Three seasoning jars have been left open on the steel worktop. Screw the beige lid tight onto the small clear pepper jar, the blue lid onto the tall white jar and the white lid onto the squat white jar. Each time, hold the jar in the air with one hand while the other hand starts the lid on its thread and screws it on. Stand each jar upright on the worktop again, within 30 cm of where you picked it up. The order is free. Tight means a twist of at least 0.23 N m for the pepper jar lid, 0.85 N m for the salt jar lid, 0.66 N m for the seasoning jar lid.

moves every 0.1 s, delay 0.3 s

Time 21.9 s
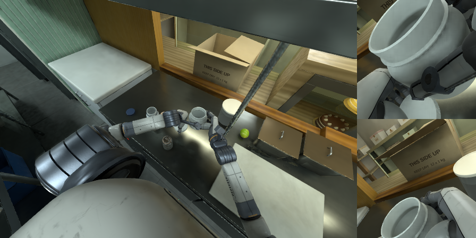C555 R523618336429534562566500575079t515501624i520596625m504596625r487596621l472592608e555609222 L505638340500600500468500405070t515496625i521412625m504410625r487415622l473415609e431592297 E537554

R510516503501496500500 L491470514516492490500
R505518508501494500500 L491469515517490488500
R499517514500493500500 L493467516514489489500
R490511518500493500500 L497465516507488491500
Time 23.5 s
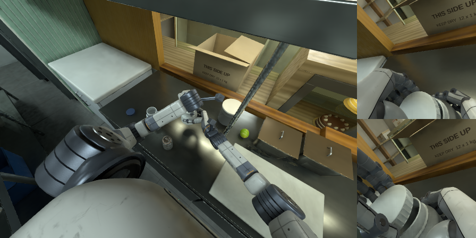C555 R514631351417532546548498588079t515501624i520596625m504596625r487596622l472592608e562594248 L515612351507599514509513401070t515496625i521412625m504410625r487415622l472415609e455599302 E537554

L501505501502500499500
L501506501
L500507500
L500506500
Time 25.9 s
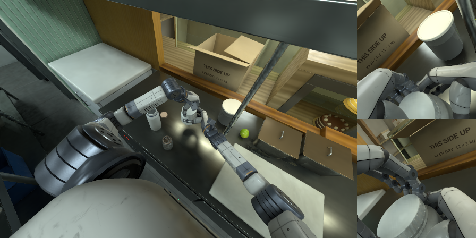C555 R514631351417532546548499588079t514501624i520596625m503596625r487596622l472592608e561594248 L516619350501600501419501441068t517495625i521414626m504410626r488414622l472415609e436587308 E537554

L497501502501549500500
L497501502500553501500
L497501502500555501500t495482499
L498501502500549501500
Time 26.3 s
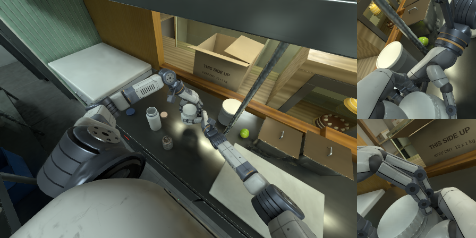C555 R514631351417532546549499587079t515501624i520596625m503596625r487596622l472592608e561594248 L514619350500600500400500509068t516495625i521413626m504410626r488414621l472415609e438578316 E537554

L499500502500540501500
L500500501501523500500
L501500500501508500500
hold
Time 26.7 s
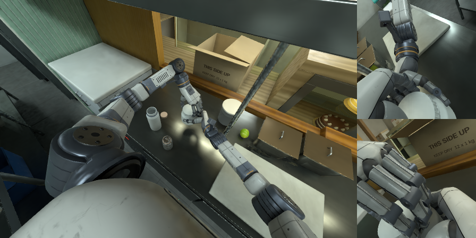C555 R514631351418532546549499587079t515501624i520596625m503596625r487596622l472592608e562594248 L513619351500600500435499576068t515495625i521413626m504410626r488414621l472415609e456575323 E537554

hold
Lt498487500i500506500m500505500r500503500
Lt499496500i500502500m500502500r500501500
Lt500501500i500499500m500499500r500499500l500499500
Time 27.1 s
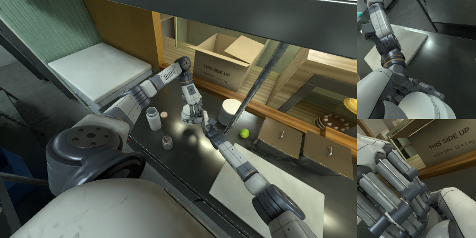C555 R514631351417532546549499587079t515501624i520596625m503596625r487596622l472592608e562594248 L513619351499600501451498587068t515495624i521413626m504410626r488414621l472415609e462574325 E537554

Lt500503500i500497500m500497500r500497500l500498500
Lt499505500i500495500m500495500r500494500l500494500
Lt499511500i499486500m500489500r500487500l500488496
Lt499510500i499489500m500492500
Ri500459496r502490500 Lt500505499m500495499l500493497
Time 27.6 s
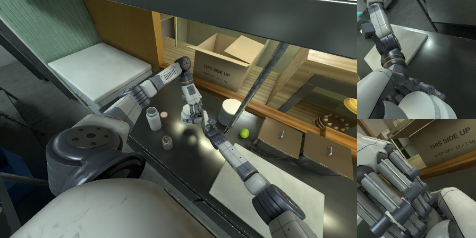C555 R514631351417532546548499588079t515501624i520596625m503596625r487596622l472592608e562594248 L513619351499600501452498587073t516498624i522411626m504408626r488412621l472413609e462574325 E537554

L500500499499498500500i500499499m500497499l500498499
L500500499500488500500t501499500m500497499
L501501499500475499500i500498499l500499500
L501501498500463499500l500500501
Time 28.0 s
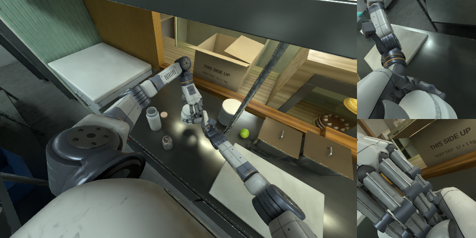C555 R514631351417532546548498588079t515501624i520596625m504596625r487596622l472592608e562594248 L513619351499600501451499587091t515507624i521402626m504401626r488400621l472401605e462574325 E537554

L502500499500454499500l500499500
L502499499500450499500m500501500
L502499499500450498500e458498483
L503499502501451498500
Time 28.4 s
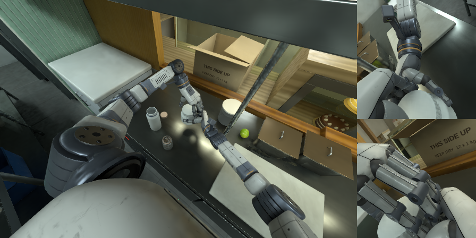C555 R514631351417532546548498588079t515501624i521595625m504596625r488596621l472592608e562594248 L513619351499600501419499558091t515507624i521404627m504398625r488400621l472401605e453577322 E537554

L504500502501453499500i501495498r497497500e482510482
L503501502500452499500i501494497r497497500e495523480
L502501503500452499500i500495498m498497500r499499500
Rt505564481r501489501 L502501504500451499500i499494497m498497500
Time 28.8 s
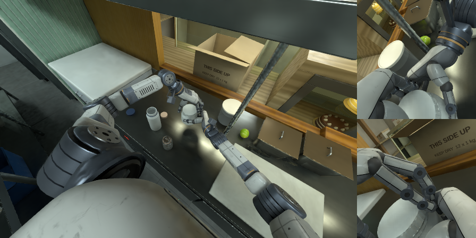C555 R514631351417532546548499588079t514501624i521595625m504596625r487596621l472592608e562593249 L515619350501600501401501489089t515507624i521404627m505402625r488400622l472400605e435577315 E537554

L501501505500449500500i498491496m499498500
L501502504500449500500i498490495m500499500
L501500503500450500500i500494497m501500500
L501500502500457500500i500499499
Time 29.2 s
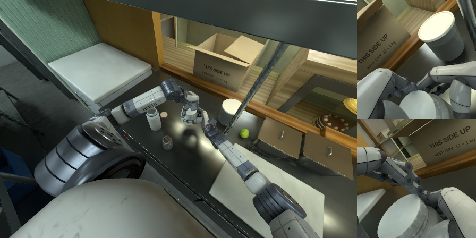C555 R514631351417532545548499588079t514501624i521595625m504596625r487596621l472592608e562593249 L516619351503600502433503426090t515507624i521405627m504399625r487399622l472400605e435586308 E537554

L500500501500465500500i501501501m500501500
L500500500500479501500
L500500499500492501500
hold
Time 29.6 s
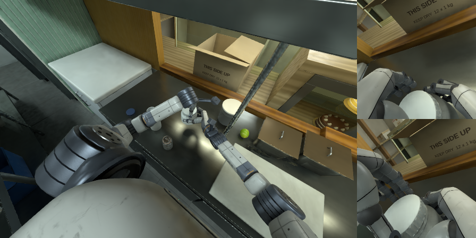C555 R514631351417532546548499588079t514501624i521596625m504596625r487596622l472592608e562594248 L516619352503600503495503400093t515507624i521398625m504399625r487399622l472400605e451596305 E537554

hold
Lt500494500i500505500m500505500r500505500l500504502
hold
Li500504500m500505500r500505500l500504502
L500500500t500495500i500504500m500505500r500505500l500504502
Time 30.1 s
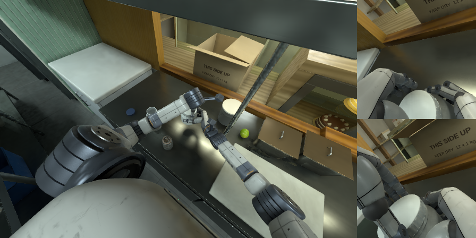C555 R514631351417532546548499588079t514501624i521596625m504596625r487596622l472592608e562594248 L516619352502600504508503400092t515507624i521400625m504400625r487399622l472400605e457598304 E537554

Lt500495500i500504500m500505500r500505500l500504502
Lt500495500i500504500m500505500r500505500l500504502
Lt500495500i500504500m500505500r500505500l500505501
Lt499500500i500504500m500501500r500505500l500505501
Lt500501500i500504500r500505500l500506500
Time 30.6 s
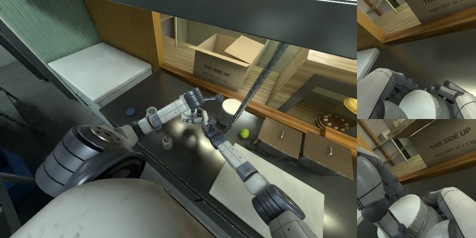C555 R514631351417532546548498588079t514501624i521596625m504596625r487596622l472592608e562594248 L516619352502600504508503400076t515498624i521407626m504408625r487407621l472407608e457598304 E537554

Lt501480500i500509501m500505500l500501500
Lt503454492i499521499m500512499
Lt506436478i499533495m500519497
Rt507564481r500489501 L500500500500505500500t506437477i499534495m501520497r501510499
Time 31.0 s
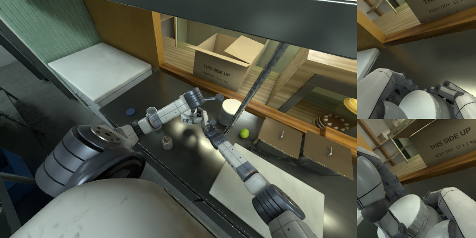C555 R514631351417532546548498588079t514501624i521595625m504596625r487596622l472592608e562594248 L516619352502600504508503400073t515498624i521411625m504409625r487414621l472415609e457598304 E537554

L500500500500518500500t506438476i499536493m501522496l500501500
L499500500500533501500m501523496
L499501499500547501500r501510499
L499501498500554501500
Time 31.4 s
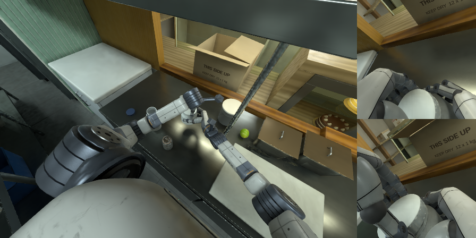C555 R514631351417532546548499588079t516502624i520596625m504596625r487596622l472592608e562594248 L516619352502600503501503400067t517492625i522411626m503409625r487415621l472413609e456598304 E537554

L498500498500553500500m501521497r501507500
L498500498500551500500
Rt504563481i500458496m501478498 L499501498501549500500
L499501499501547500500t501438475r501509499e497474518
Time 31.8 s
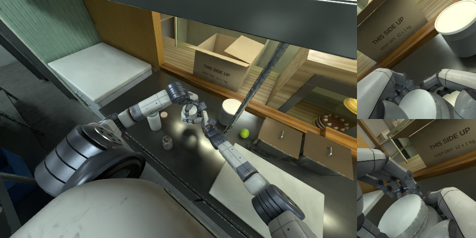C555 R514631351417532546548499588079t516502624i520596625m503596625r487596622l472592608e562594248 L516619351501600501437501423067t518493625i522412626m503410625r487416621l472414609e440590307 E537554

L498501499500544500500
L498500500500539500500
L499501499500536500500
L500501499500535501500
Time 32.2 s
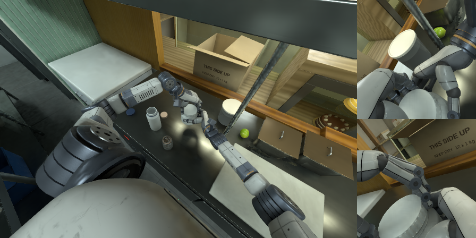C555 R514631351417532546548499587079t516502624i520596625m503596625r486596622l472592608e562594248 L515619351501600501401501485067t518493625i521411626m503410625r487416621l472414609e434578313 E537554

L499502498500535501500t499438475m502521496r501506500
L499502498500536501500t496439475i500537493m503522496r502503500
L499501497499532501500t492440475i501538493r502499500
Rt502563481r502490500 L499501496499524501500t489441476i501539493
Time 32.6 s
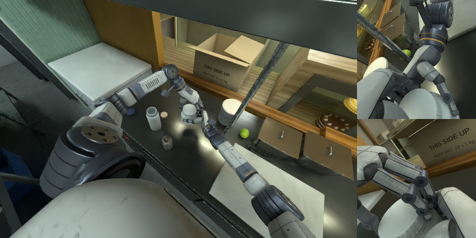C555 R514631351418532547549498587079t516501624i520596625m503596625r486596622l472592608e561594248 L514619352501600501407500537066t523491625i520410625m502410625r486417621l472414609e443577318 E537554

L498501496500518501500t487441476m505522496r502504500
L498501496500516501500t486442476r502511499
R500499499500500500500t500564481 L500500500500496500500
Lm506522496r503507499
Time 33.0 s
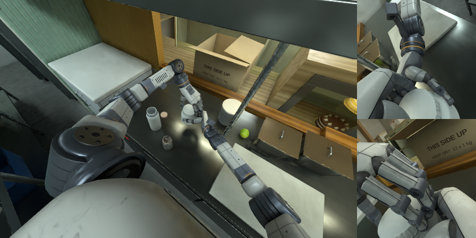C555 R514631351419532549551498586079t518501624i520596625m503596625r487595622l472592608e560596247 L514619352500600501426500567064t527489624i518410625m500411625r486415621l472414609e453576322 E537554

L498500499500500500500t488441476r503510499
R499499499 Li501537494
Rt499563481i501457496r502489501
Rt497538496i501476501m501488500r501494500 Lt488445480i502533495m504521497r502510499
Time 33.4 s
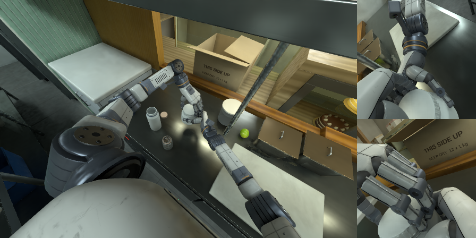C554 R515631352420532551554498584079t518501624i520596625m503596625r487595622l472592608e558598245 L514619352501600501423500564065t522491624i519411625m503410625r487415622l472414609e453576322 E537554

Rt500504500i500498500m500499500r500499500 Lt485453485i502529497m504518497r502509499
Rt500498500i499502500m500502500r500502500l500502499 Lt484458488i502525498m504517498r502508500
Rt500496500i500503500m500504500r500504500l500504498 Lt483461490i501523498m504515498r501507500
Rt499490499i501503501m500508500r500506500l500510495 Lt490461492i499517499m502514499r500507500
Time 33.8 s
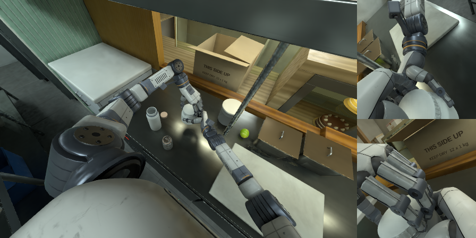C555 R515631352420532551554498584080t518501624i520597625m503596625r487596621l472592608e558598245 L514619352501600501423500564065t521491625i521411625m503410625r488414621l472414609e453576322 E537554

Rt498486497i501506499m501508500r500510500l500511495 Lt500463493i498513499m500512498r499506499
Rt498491498i501506498m502507500r501509500l500507497 Lt507464495i498511500m499512499
Rt498497499m501502500r501505500l500503498 Lt510465496i498510500
Ri501502499m500499501r501500500 Lt510466496i498511499r499507500
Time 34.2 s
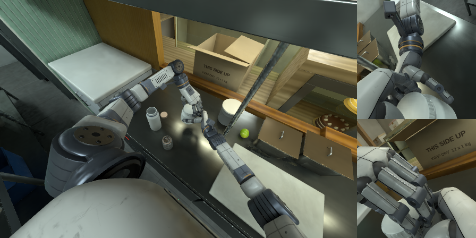C555 R514631352419532550552498586096t518493624i520604625m503604625r487602621l472599605e559597246 L513620352500600501425499566066t500494622i524416626m507410626r490411622l472414609e453576322 E537554

Rt499501501m500498500 Lt509466496r499507500
hold
Lt506467495i498514499
hold
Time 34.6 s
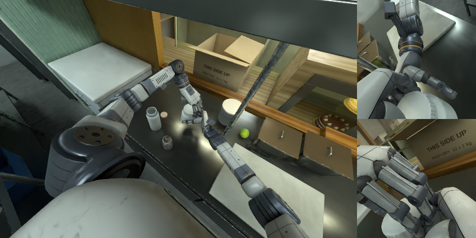C555 R514631351419532549551498586096t516487622i521605624m504608625r488608621l473602604e560596246 L514620352500600501425500566067t508493624i523414626m506409626r489411622l472414609e454576322 E537554

Lt504468495
Ri500504498
hold
Lt503468495r500506500
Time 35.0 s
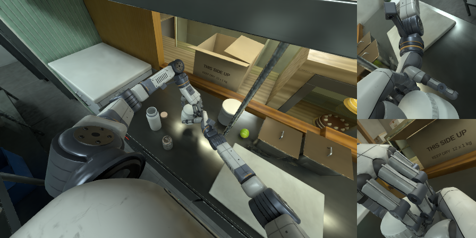C555 R514631351419532549551498586096t515488623i521605625m504607625r488607621l473601604e560596246 L514620352500600501425500566067t513493624i523413626m506409626r488412622l472414609e454576322 E537554

hold
Ri500505498
hold
Ri500502499
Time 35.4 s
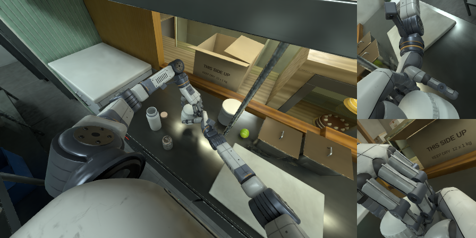C555 R514631351419532549551498586096t515488623i521605624m504607625r488607621l473601604e560596246 L514620352500600501425500566067t514493624i523413626m506409626r488413622l472414609e454576322 E537554

R500500500i499500500 Lt502467495m500512498
Ri500499500
Ri500501500
hold
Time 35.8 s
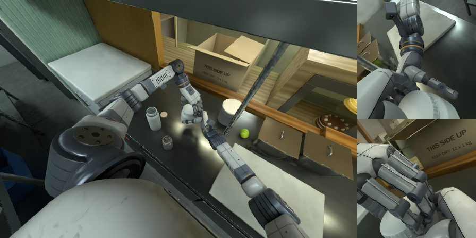C555 R514631351419532549551498586096t515488623i521605624m504607625r488607621l473601604e560596246 L514620352500600501425500566067t515494624i522413626m506409626r488413622l472414609e454576322 E537554

hold
hold
hold
hold
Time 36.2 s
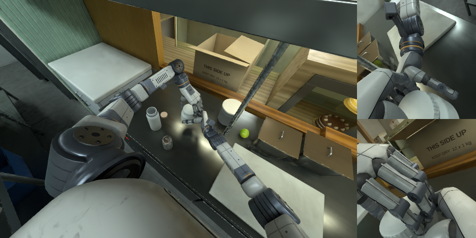C555 R514631351419532549551498586096t515488623i521605624m504607625r488607621l473601604e560596246 L514620352500600501425500566067t516494624i522413625m505410625r488414622l472414609e454576322 E537554

hold
R501500499
R502500498
R503500498 L499502501500496500500
R504500497 L495511503500489500500
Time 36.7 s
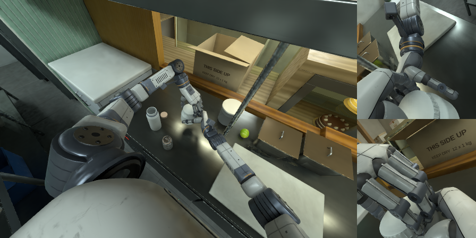C555 R514631351419532549551498586096t515488623i521606624m504607625r488607621l473601604e560596246 L514620352500600501425500566067t516494624i522413625m505410625r488414622l472414609e454576322 E537554

R505499497 L493517505500482500500
R505499497 L493517505500477500500
R505498497 L493515505500474500500
R505497497 L494515504500473500500
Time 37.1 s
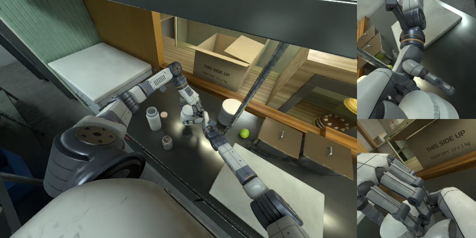C555 R516631350419532549551498586096t515488623i521606624m504607625r488607621l473601604e561596246 L512623353500600501418500557067t516494624i522413625m505410625r488414622l472414609e452577321 E537554

R505498496i502498501 L495514504500473500500
R506499496 L496512505500474500500
R507500496 L496510505500474500500
R506499496 L496509507500474499500
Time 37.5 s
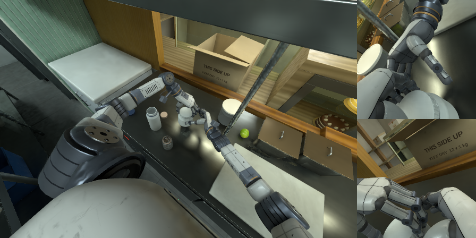C555 R518630349419532549551498586096t515488623i521607624m504607625r488607621l473601604e563596244 L510630355500600501402500521067t516494624i522413625m505410625r488414622l473414609e442580316 E537554

R505499495i499500500 L497508508500474499500e488498494
R504497494500501500500 L497507510500474500500
R502495495 L498505511500474500500
R499495495500502500500 L499502512500474500500
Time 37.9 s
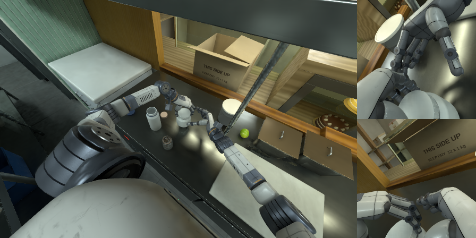C555 R521630347419532549551498586096t515488623i522605624m504607625r488607621l473601604e566596242 L508636358501600500402501482067t516494624i522413625m505410625r488414622l472414609e435582312 E537554

R498494495 L500499513500473500500
R497495495500502500500 L500498514500473500500
R497495497 L502497514500473500500
R496495497500501500500 L502495514500474500500
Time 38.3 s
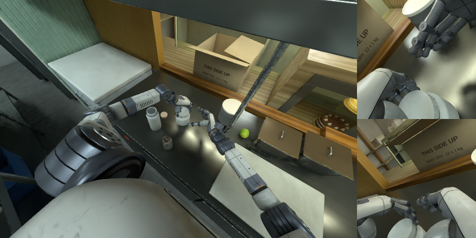C555 R521628345420532551553498585096t515488623i521605624m504607625r488607621l473601604e566598238 L507638363501600500416501445067t516494624i522413625m505410625r488414622l472414609e433582310 E537554

R497494497500502500500 L502492515501474500500
R497495496 L502493516500473500500
R497495496500501500500 L503494518500476500500
R498496497500501500500 L503497520500481500500
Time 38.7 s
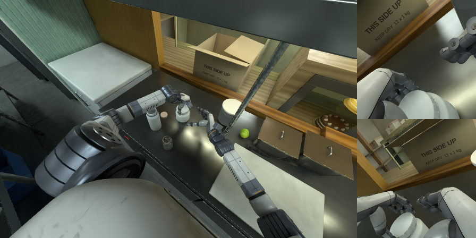C555 R520626344421533553555498583096t515488623i521605624m504607625r488607621l473601604e564601235 L508637369501600500445500416067t516494624i522413625m505410625r488414622l472414609e438587309 E537554

R497496498 L502503517500487500500
R498496497500501500500 L501510508501494500500
R498496497 L501511501
L500506499t500467495r501505499
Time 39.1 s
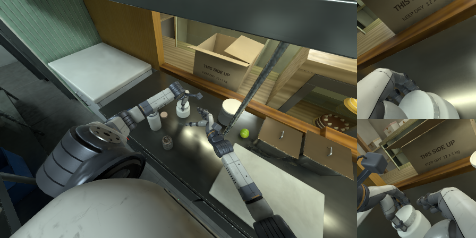C555 R519624342422533554557498582096t515488623i521605624m504607625r488607621l473601604e561604232 L509635378502600500476500403067t516494624i522413625m505410625r488414622l472414609e448591310 E537554

hold
hold
R500500501
Lt499473497i499512500m501509499
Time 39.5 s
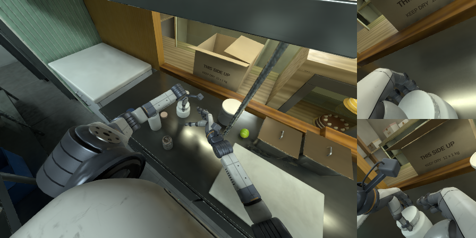C554 R518623342423533555557498582096t515488623i521605624m504607625r488607621l473601604e560605231 L510638379502600501478501402067t517494624i522413625m505410625r488414621l472414609e451592310 E537554

Lt499490500i499504500m500503500r500502500
Lt500501500i500499500m500499500r500499500l500499500
L499502500t500503500i500497500m500497500r500497500
Lt500504500i500495500m500495500r500495500l500495499
Lt499515499i500485499m500485500r500484500l500486495
Lt499512499i499489500m499489500r500486500
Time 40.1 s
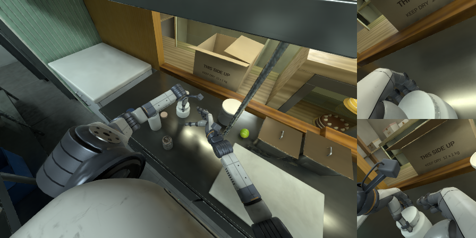C554 R518623342423533555557498582096t515488623i521605624m504607625r488607621l473601604e560604231 L509639379502600501478501402071t517496624i522412625m505409625r488414621l472413609e451592310 E537554

Lt499507500m499496500
L500499500t499500500
L500493500m500502500r499500500
L499484500500499499500t500499500
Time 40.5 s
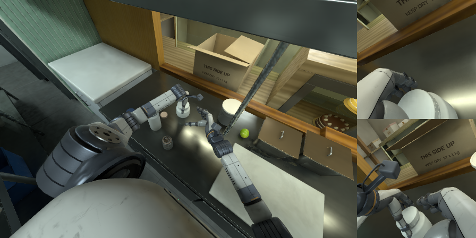C554 R518623342423533555557498582096t515488623i521605624m504607625r488607621l473601604e560604231 L509639379501600501478501402096t516509624i522398625m504396625r488399621l472400605e451592310 E537554

L492471498500498497500
L483462494500497495500
L471460490500497493500
L461464486500496492500
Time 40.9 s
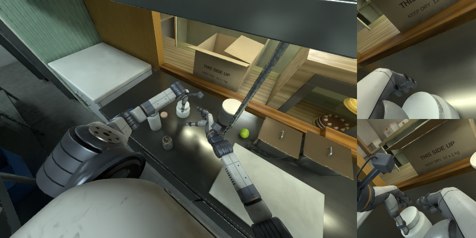C554 R518623342423533555557498582096t515488623i521605624m504607625r488607621l473601604e560604231 L509634379503600501479501402095t515508624i521399626m504399625r487398621l472399604e450591310 E537554

L457467484500496492500
L458470484500496492500
L460473483500496493500
L463478481500497494500
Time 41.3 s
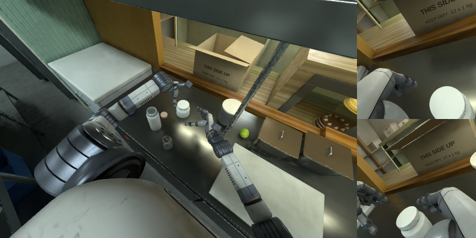C554 R518623342423533555557498582096t515488623i521605624m504607625r488607621l473601604e560604231 L495617373513599502485504401094t515508624i521399626m504399625r487398621l472399604e434585308 E537554

L462482479500497494500
L458488473500496494500
L456493469500497495500
L460499470500498498500
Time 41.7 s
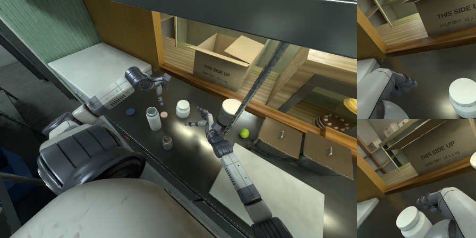C554 R518623342423533554557498582096t515488623i521605624m504607625r488607621l473601604e560604231 L479606365523597504490507401094t515508624i521399626m504399625r487398621l472399604e416577296 E537554

L470504476
L484504487
hold
hold
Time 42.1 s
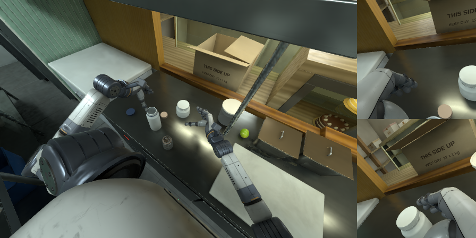C554 R518623342423533554557498582096t515488623i521605624m504607625r488607621l473601604e560604231 L462603353529595506494508401094t515508624i521399626m504399625r487398621l472399604e411583274 E537554

hold
hold
L509514502499504500500t500497501i500502500m500502500r500504500l500498499
L517527503498508499500t500493501i500505500m500505500r500506500l500505503
L515531503498508499500m500505500r500506500
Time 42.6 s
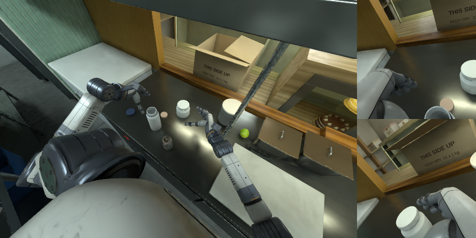C554 R518623342423533555557498582096t515488623i521605624m504607625r488607621l473601604e560604231 L460604351529596505494507400094t515508624i521399626m504399625r487398621l472399604e411584269 E537554

L508529502498507500500i500504500m500505500r500506500l500507503
L503523500499504500500t499497500i500504500m500505500l500502501
L501517500t499499500i500501500m500501500l500502501
L500509500t500490501i500505501m500502500
